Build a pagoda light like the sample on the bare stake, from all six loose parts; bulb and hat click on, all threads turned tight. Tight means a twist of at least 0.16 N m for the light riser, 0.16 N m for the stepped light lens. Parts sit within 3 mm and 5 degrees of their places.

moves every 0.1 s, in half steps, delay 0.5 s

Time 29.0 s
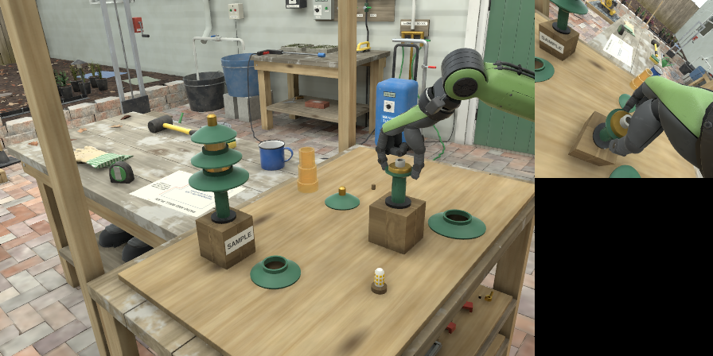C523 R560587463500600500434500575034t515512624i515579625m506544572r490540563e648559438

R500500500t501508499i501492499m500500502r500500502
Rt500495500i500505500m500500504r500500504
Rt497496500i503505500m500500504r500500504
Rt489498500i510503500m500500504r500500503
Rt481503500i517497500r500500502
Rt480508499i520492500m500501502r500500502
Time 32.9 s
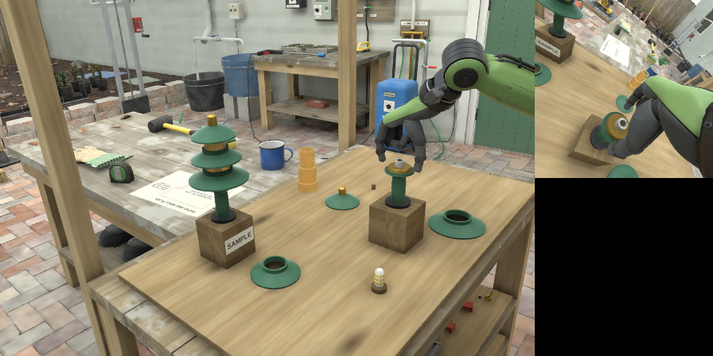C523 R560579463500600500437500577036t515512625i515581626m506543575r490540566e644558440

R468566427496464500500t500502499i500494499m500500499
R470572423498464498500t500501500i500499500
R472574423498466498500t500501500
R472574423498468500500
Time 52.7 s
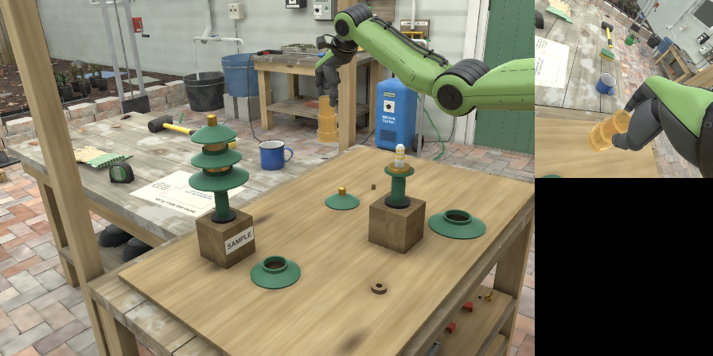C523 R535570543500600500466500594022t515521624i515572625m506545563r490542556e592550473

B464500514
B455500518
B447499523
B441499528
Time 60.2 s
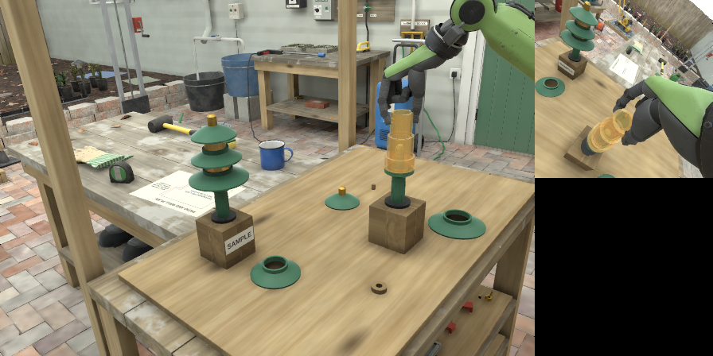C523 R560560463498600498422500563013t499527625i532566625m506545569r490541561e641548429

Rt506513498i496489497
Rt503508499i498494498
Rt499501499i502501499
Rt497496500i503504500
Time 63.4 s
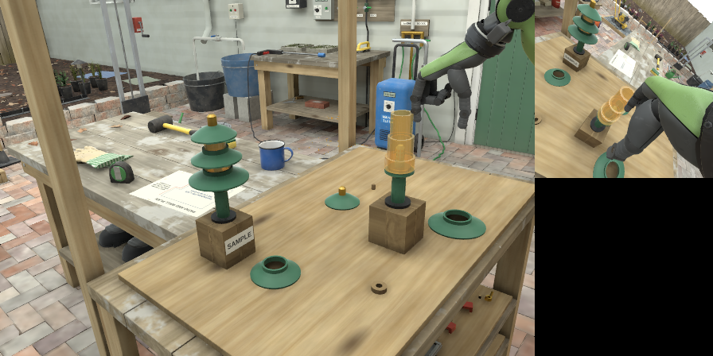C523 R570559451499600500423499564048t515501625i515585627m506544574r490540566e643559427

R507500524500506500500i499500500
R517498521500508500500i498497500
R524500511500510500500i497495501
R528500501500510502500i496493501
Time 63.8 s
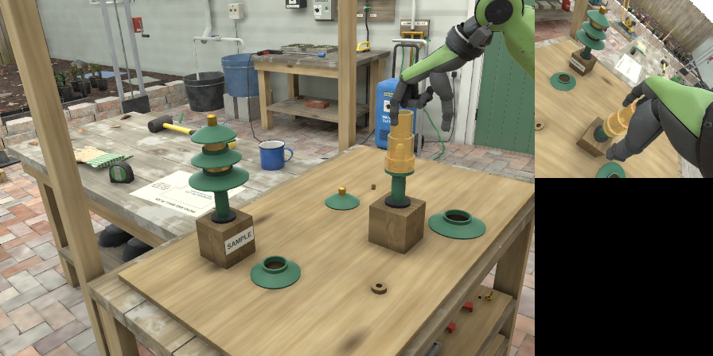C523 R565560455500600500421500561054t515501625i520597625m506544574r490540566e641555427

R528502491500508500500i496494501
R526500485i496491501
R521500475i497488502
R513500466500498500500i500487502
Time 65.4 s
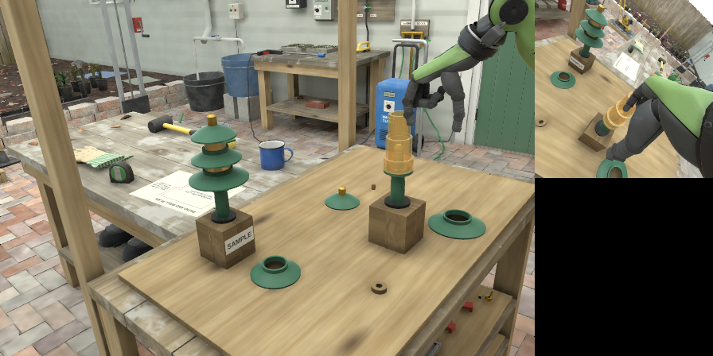C523 R569559451499600500422499563048t515501625i516585627m506544574r490540566e643560427

R484502507i497517497
R486502512i497516497
R492500514500500500500i496512497
R494498512
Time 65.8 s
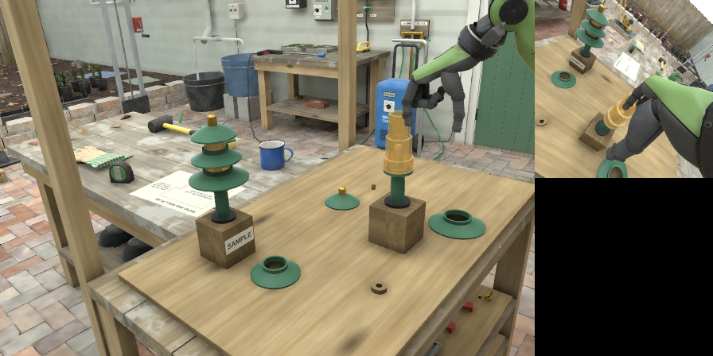C523 R569560450500600500422500562049t515501625i517587626m506544574r490540566e643559427

R494498510i497501499
R494498510i497499500
R496500512i498496501
R496500512i499494501
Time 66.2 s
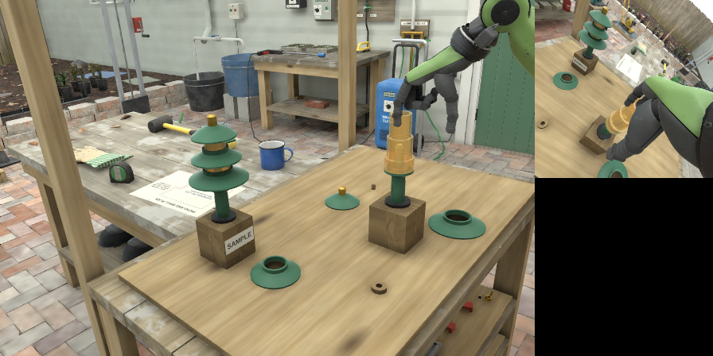C523 R566560452500600500420500561057t515501625i516601624m506544574r490540566e642557426

R498500510i500494501
R500502512i500494501
R502500512500502500500i500495501
R502500514i500495500
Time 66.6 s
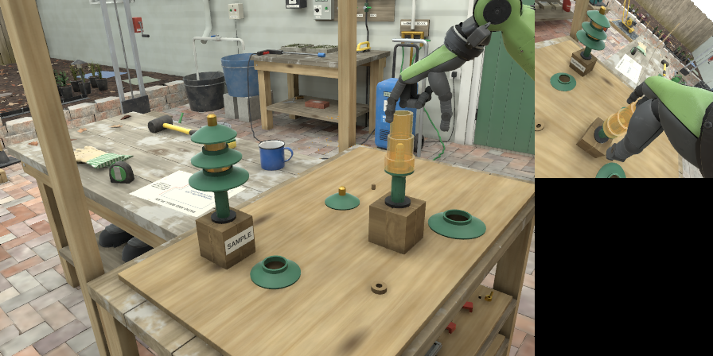C523 R564560454500600500420500560057t515501625i513602623m506544574r490540566e641555427

R504502514500504500500
R508502512i499496500
R510500512500504500500
R512500512500504500500i498496501
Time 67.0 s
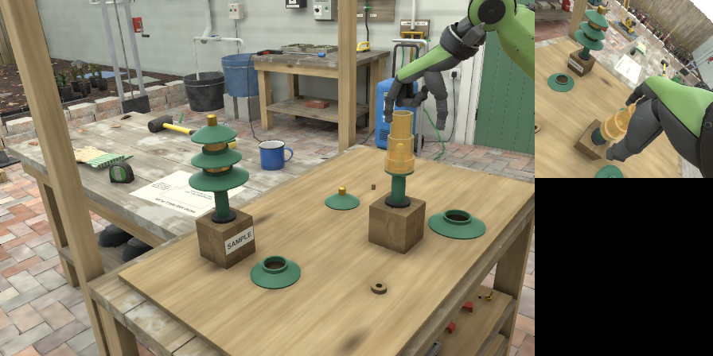C523 R564560456500600500420500561054t515501625i515596625m506544574r490540566e641554427

R514500510500506500500i498495501
R514500508500506500500i498494501
R514500506
R514500502500504500500
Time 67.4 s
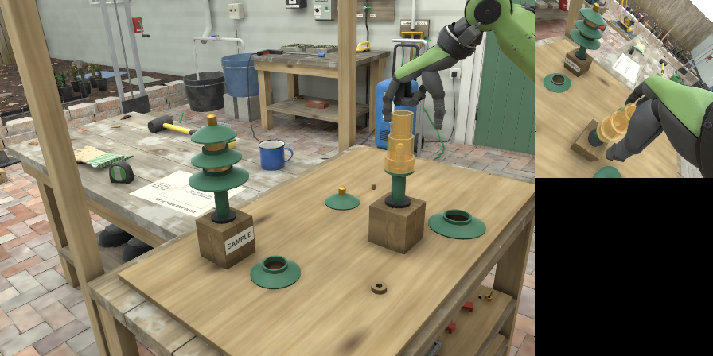C523 R564560458500600500421500562054t515501625i516595625m506544574r490540566e642554428

R514500500500506500500
R514500500i500496501
R514500498500504498500
R514500496
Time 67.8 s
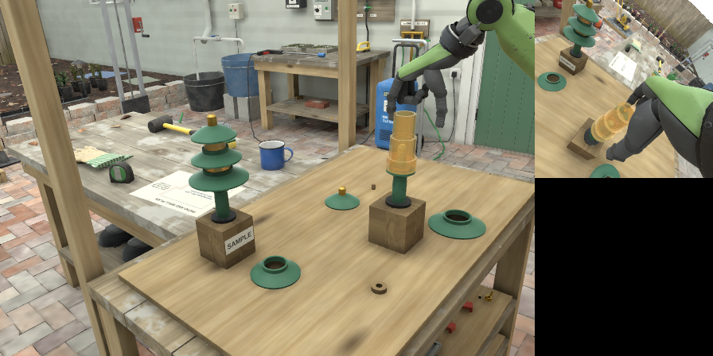C523 R566560460500600500424500564053t515501625i514593625m506544574r490540566e643555430

R514500496500504500500i500492501
R516500495500504500500
R516500493i500489501
R512498488500502500500i501489502
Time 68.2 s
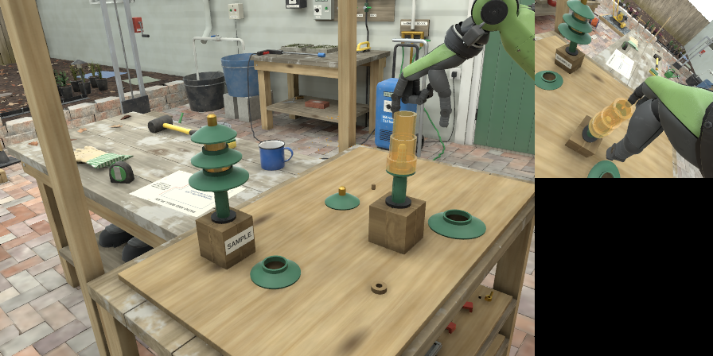C523 R568560461500600500425499567054t515501625i514596625m506544574r490540566e644556431

R510498486i502489502
R511498484i502488502
R502496496500500500500i502486502
R498496500i502484502
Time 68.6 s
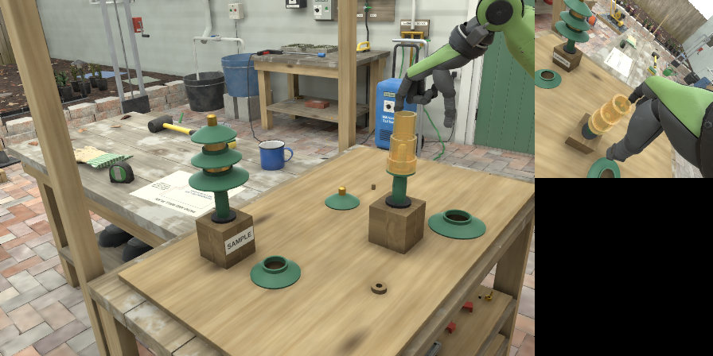C523 R571560460500600500427500568055t515501625i514597625m506544574r490540566e645558431

Ri502485502
Ri502488501
R500498492
hold
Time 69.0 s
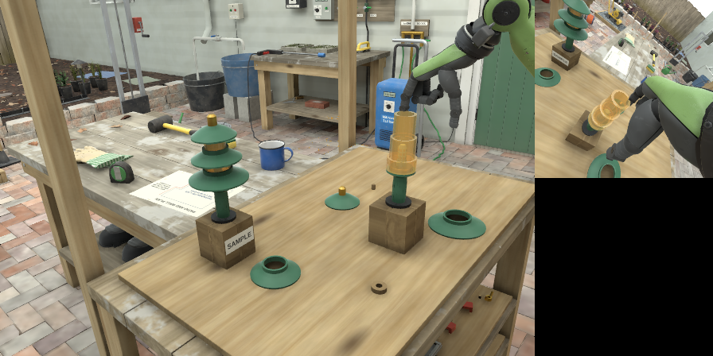C523 R572560460500600500428500570054t515501625i514597625m506544574r490540566e645559432

Rt500502500i501493501
R504500498500500498500t500503500i501495500
R504500508500502498500t500509501i501491501m500500497r500500498
R487498518500498500500t501514500i501487500r500500497
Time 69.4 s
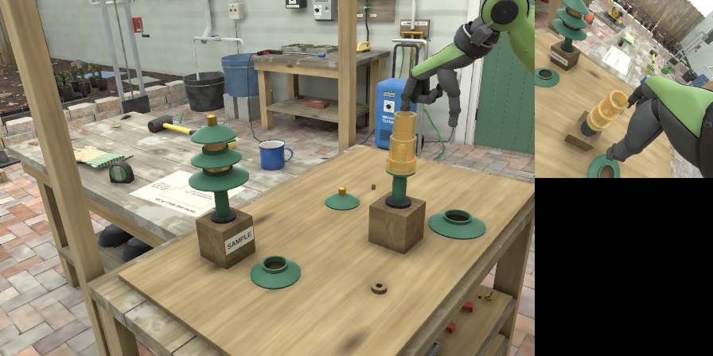C523 R572560460499600500428500570052t515501625i515591625m506544574r490540566e645559432

R465500527500492500500t501516499i501487499m500500497
R449502518500486500500t501514498i501488498m500500497r500500497
R448502504500484502500t499497500i499505500m500500503r500500503
R458500493500486502500
R474500487502490502500i498511500
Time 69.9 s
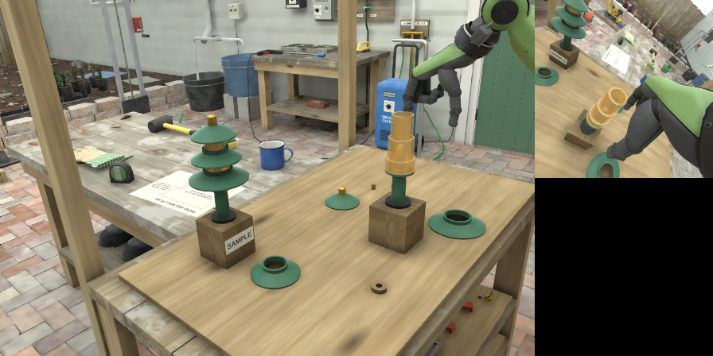C523 R571560462500600500428500570039t515508625i516582626m506544572r490540564e645557432

R486500490502494502500t500497500i500503500r500500501
R494500496500498500500
R498498498
Rt500503500i500498500
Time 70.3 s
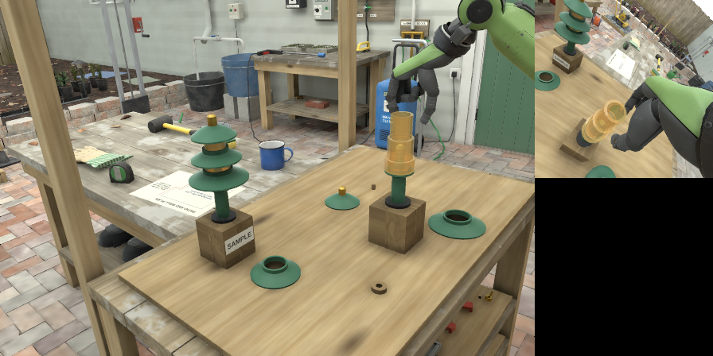C523 R562561465501600499422501562032t515514625i515579626m506543573r490540565e641549430

R500500498t500512500i500490500
Ri500489500
Rt500502500i500498500
Rt500505499i500495499m500500498r500500499
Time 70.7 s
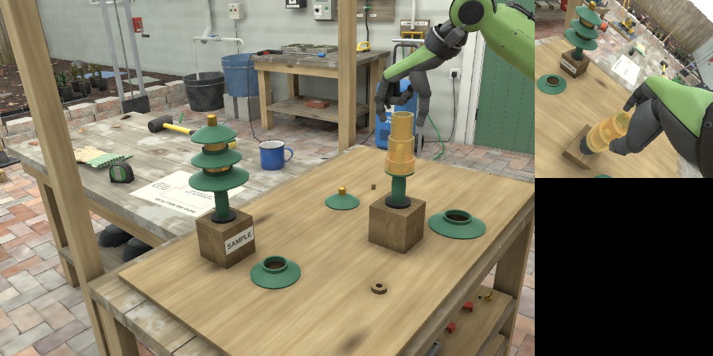C523 R560561463500600500420500560037t515511625i515583626m506544574r490540566e640548429

Rt501511498i501490498m500500497r500500497
Rt501516496i501485496m500500497
Rm500500497r500500497
Rt501517496i502483496m500500497r500500497
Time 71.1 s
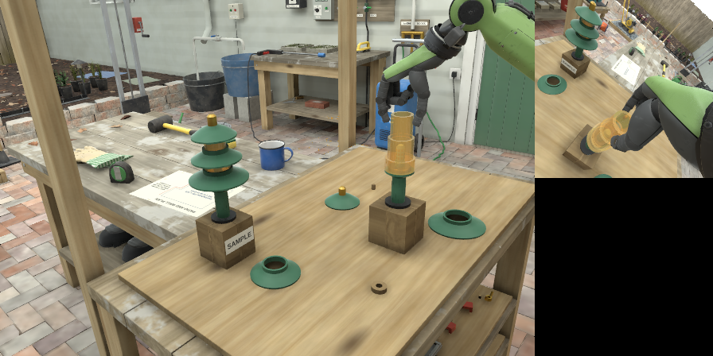C523 R560561463500600500420500560025t515519625i515575626m506544574r490540566e640548429

Ri502484497m500500497
Rm500500497r500500497
Rm500500497r500500497
hold
Rt501518496i502482496m500500501r500500501
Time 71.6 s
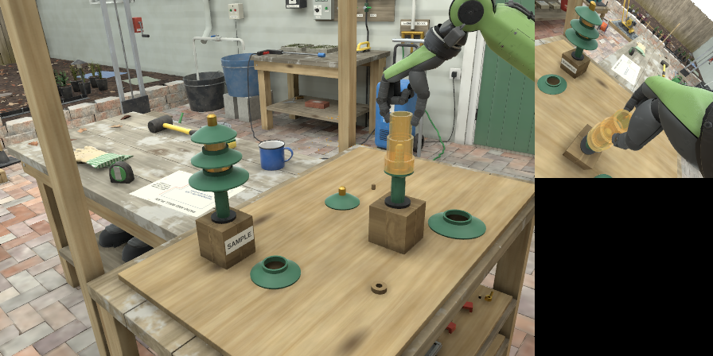C523 R560561463500600500420500560021t515522624i515572625m506544570r490540562e640548429

Rt501505499i501496499m500500503r500500503
Rt500495500i500505500m500500504r500500504
Rt496496500i503505500m500500503
Rt489498500i510502500m500500503r500500502
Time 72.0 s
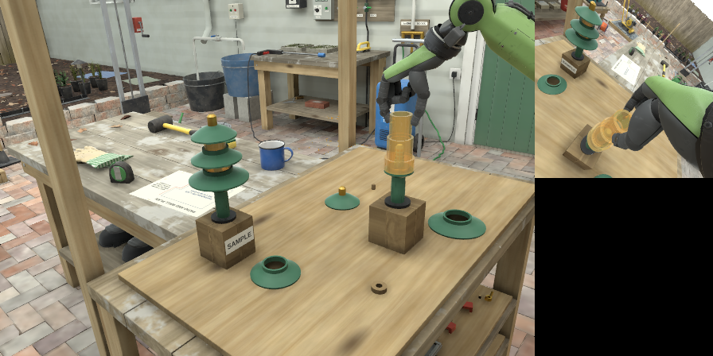C523 R560561463500600500420500560021t515522624i515572625m506544566r490540559e640548429

Rt483504500i516496500r500500502
Rt482508500i517492500m500500502
Rt490510500i510491500r500500502
Rt501514500i500488499m500501502
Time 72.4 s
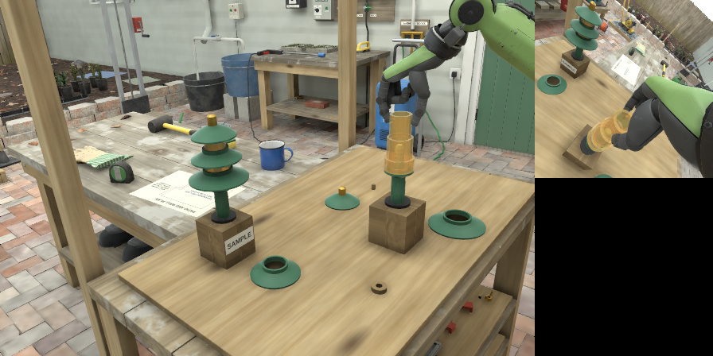C523 R560561463500600500420500560026t515518624i516575625m506544570r490540562e640548429

Rt511518499i492483496
Rt513518498i490482495r500500501
Rt515512499i491485495
Rt516511499
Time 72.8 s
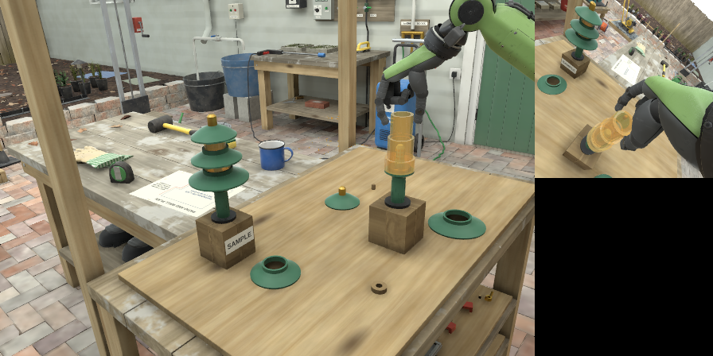C523 R560561463500600500420500560015t495526624i535568625m506544573r490540565e640548429

Rt516511498i490485495
Rt517512497i490486495m500500501r500500501
Rt518514496i489486494
Rt519515496i490485495
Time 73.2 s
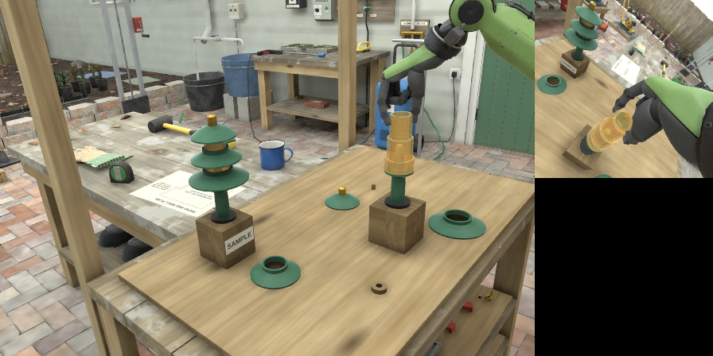C523 R560561463500600500420500560010t498530624i533566625m506545574r490540566e640548429

Rt520517496i492485495
Ri494485495
Rt519520495
Rt514514497i498489497
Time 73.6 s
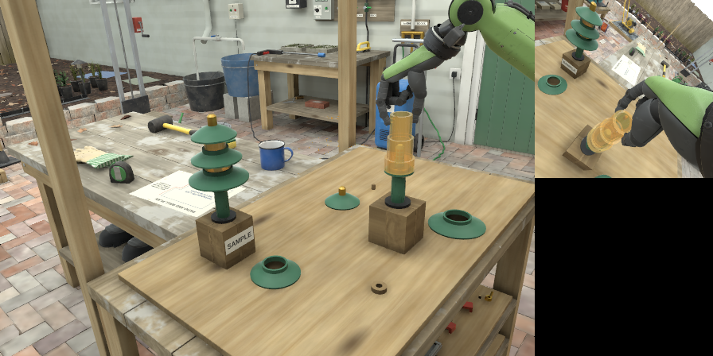C523 R559561463500600500420500560016t500525623i526567625m506544575r490540567e640548429

Rt514503500i497501500
Rt515496501i497508500
Rt514496501
Rt509497500i499506500
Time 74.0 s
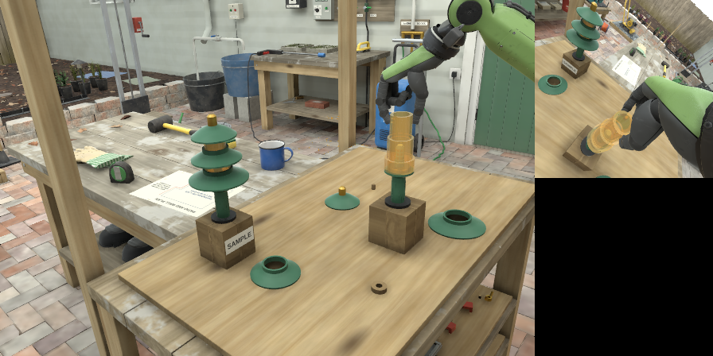C523 R559561463500600500419500559020t503522623i517568625m506544575r490540567e640547429

Rt501499500i500503500
Ri501501500
Rt500501500i500499500
Rt499500500i500500501
Rm500499499r500500499
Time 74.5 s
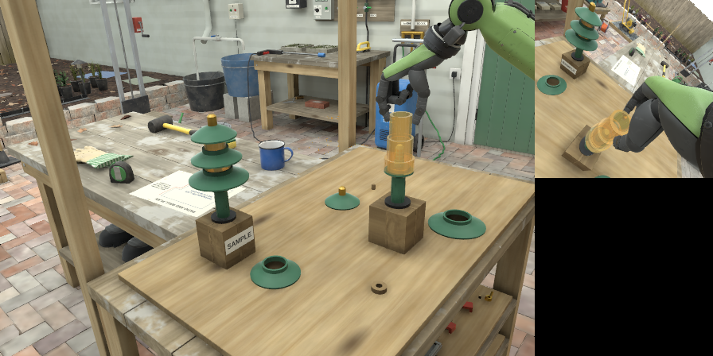C523 R560560463500600500420500560028t516517624i514576625m506545575r490540567e640548429

Ri501500500
R500492500500498500500t500496501i501504500
R500474500500496500500
R500462500500494500500t500497500
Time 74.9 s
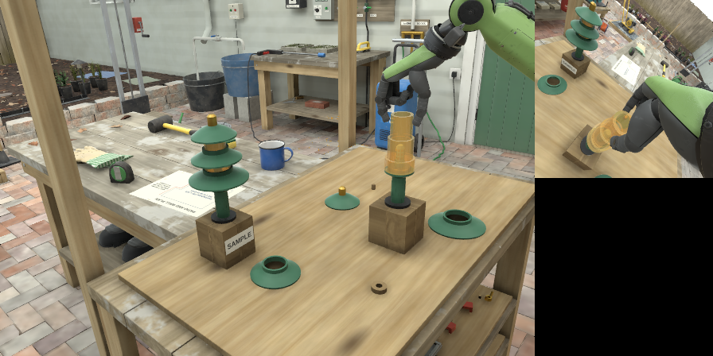C523 R560561463500600500420500560029t516517624i514576625m506545575r490540567e640548429

R502462500500494500500
R502472500500496500500
R500486500
hold
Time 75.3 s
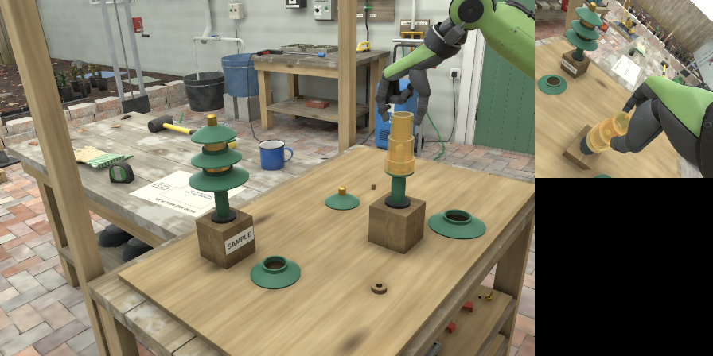C523 R560558463500600500419500559033t515514625i515580626m506544574r490540566e640546429

hold
hold
Rt500498500i500503500m500500503r500500501
Rt500491501i501511501m499504520r500498512
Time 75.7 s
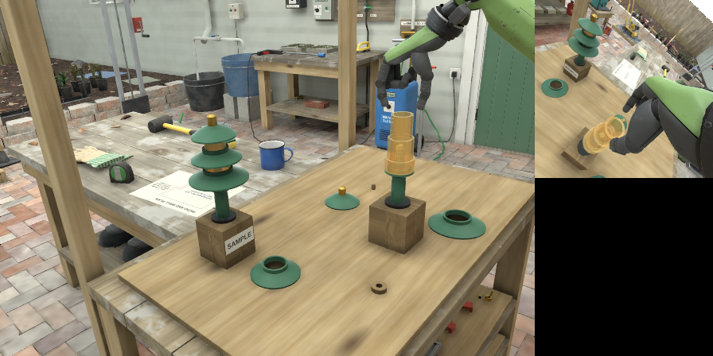C523 R560552463500600500417500556034t515513624i515581626m506544574r490540566e639541429

Rt500482501i504519500m498525543r498509538
Rt500478499i505520499m498549546r497538553
Rt500484498i505514498m499558531r496564542
Rm500534510r498558519
Rt500497499m500520500r501528503
Rr501512498
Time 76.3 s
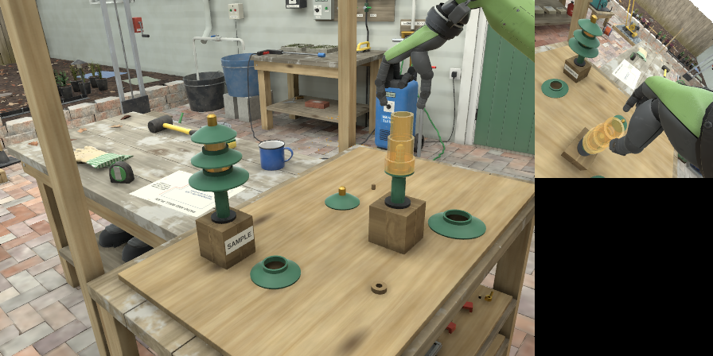C523 R560552463500600500417500556043t515508625i516588626m506544586r490538573e639541429

R502500500t500503501i500494501m500497500r501499499
R512500510500506502500t500509501i500486501m500488500r500491499
R523504525500514502500i500492501
R535524531500522502500i500495500m500496500r500496500
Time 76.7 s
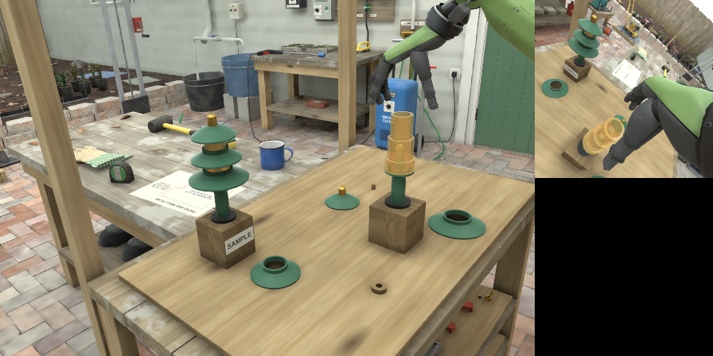C523 R560552463500600500417500556096t515489623i521605624m504600626r487602623e639541429

R541550531500526500500t500504500i500498500m500498500r500497500
R545574523500528498500t500501500i499500500
R546588515500530498500t500507501i500497500m500497500r500498500
R548592510500528498500t500502500i500499500m500499500
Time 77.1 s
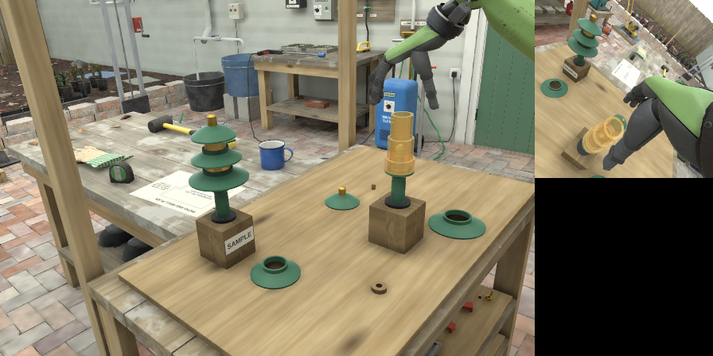C523 R561552465499600500419499559087t515494625i521595626m504596625r488597622e641544430

R548592510500528498500t500509501i500495501m500498500
R548592508500528498500t499500500i500499500m500500499
R548592506500526498500i500500499m500501500
R548592506500526498500t500497499i500502499
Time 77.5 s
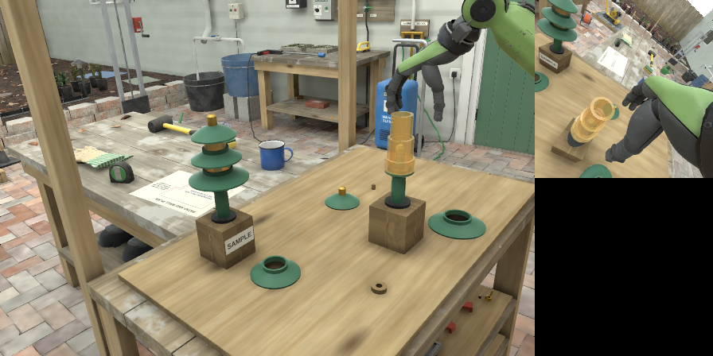C523 R570565471499600500433499574079t515499624i521594626m504592625r487593622e648559435

R548592506500524500500
R548586506500524500500
R546580505500522500500
R536562503500516500500
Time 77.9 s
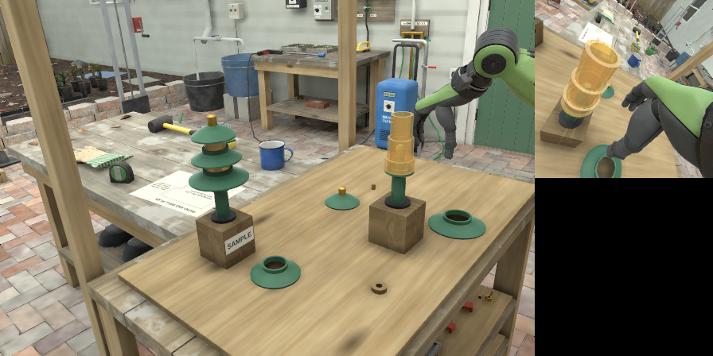C523 R581585472500600500450500586071t515504625i521590626m504591625r487593622e658574439

R526544501500510500500
R514522500500506500500
hold
hold
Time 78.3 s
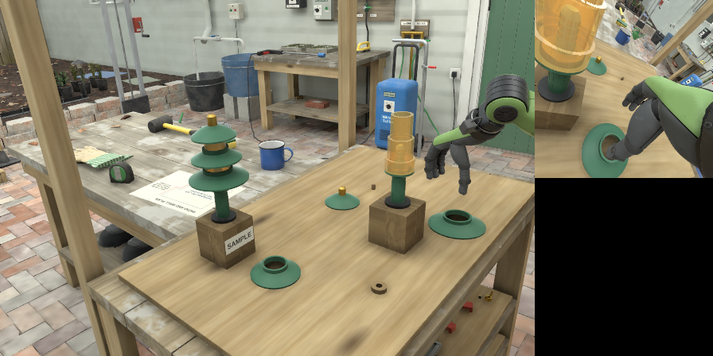C523 R591604473500600500466500594075t515502624i521592625m504592625r487593622e670584441

R500518498500498500500t500503500i500496500m500497500r500497500
R500538498500496500500t500505501i500497501m500499500r500496500
R502544500500496500500t500511501i500494501m500497500
R502536500500496500500t500503500i500498500m500499500
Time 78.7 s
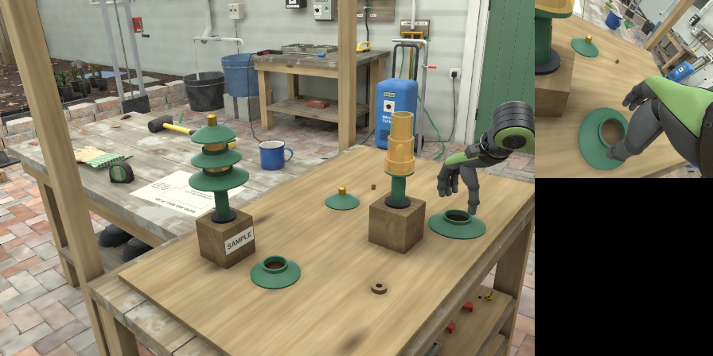C523 R596613474500600500473500596075t515502624i521592625m504592625r487593622e674587441

R500520500t500507500i500495500m500497500
Rt500512499i500492500m500495500
Rt500496500i500502500m500499500
Rt500497500i500498500m500497500r500496500
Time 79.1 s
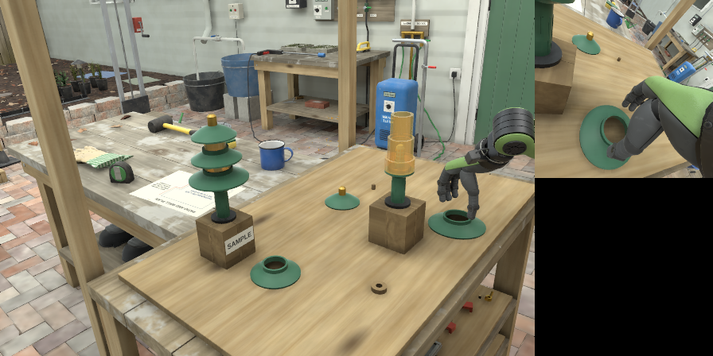C523 R596618474500600500472500596070t515505625i521589626m504591625r488590622e675589440

Ri500501500m500495500r500490500
Rt500498500i500502500r500495500
Rm500495500r500495500
R500500498m500495500r500497500
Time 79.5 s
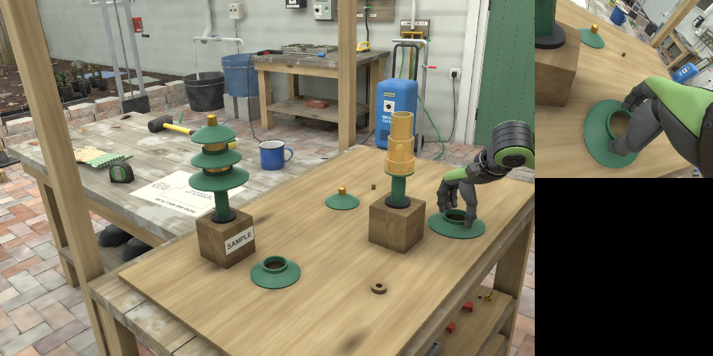C523 R596622474500600500470500595057t515513625i521584626m504587625r488589622e676590440

Rt500503500i500499500m500499500r500498500
Rt500510499i500495499m500498499
Rt501517498i500491499m500497499
Rt501517498i500492499
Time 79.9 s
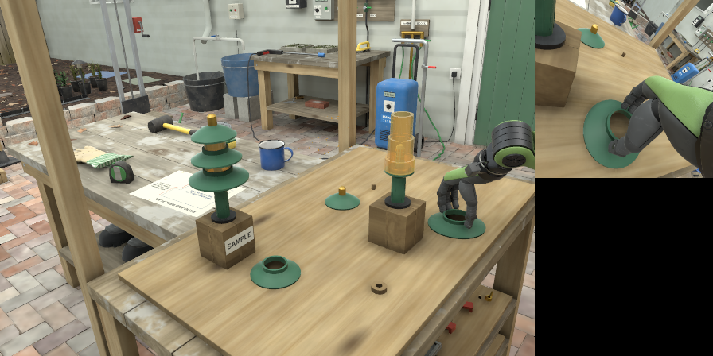C523 R596621474500600500470500595061t515508625i521586626m504584626r488582622e676590440

Rt501518498i500491500m500491499r500497500
Ri500490499m500490499r500496500
Rt500517498r500496500
hold
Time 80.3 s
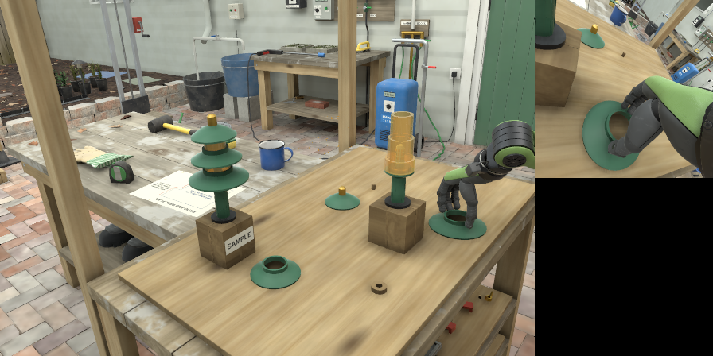C523 R596621474500600500470500595058t515510625i521584625m504583625r488580622e676590440

R498498500i499492499
R498480498498502498500
R496454498498504500500
R490426498500500498500
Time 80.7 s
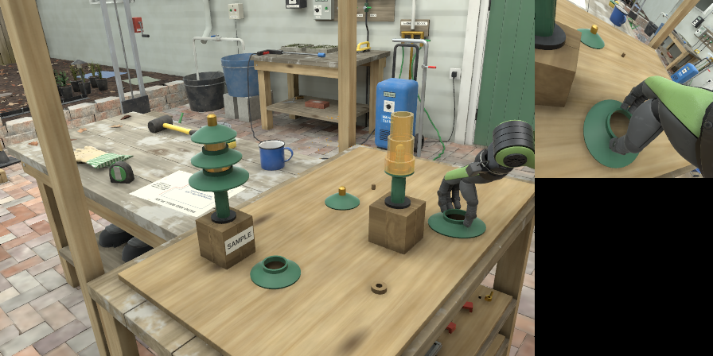C523 R596621474499600501470499595053t516513624i521581625m504582625r488576622e676590440

R486406500502492496500
R482398499502488496500
R482396499502488498500
R482396499500486498500
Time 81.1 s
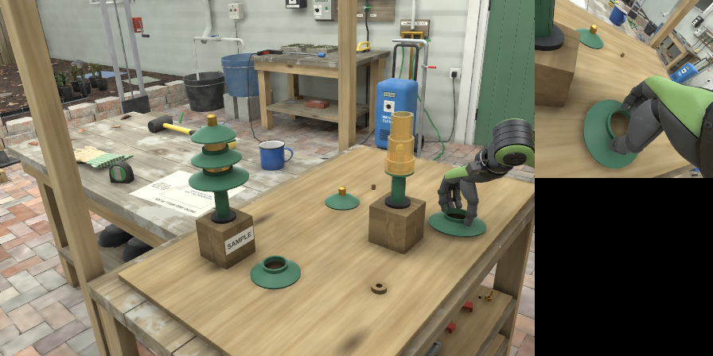C523 R596618474500600500471500596053t515513624i521581625m504581625r488575622e675589441

R482396499500486498500
R482396499500484500500
R482398499500484502500
R482398497500482502500
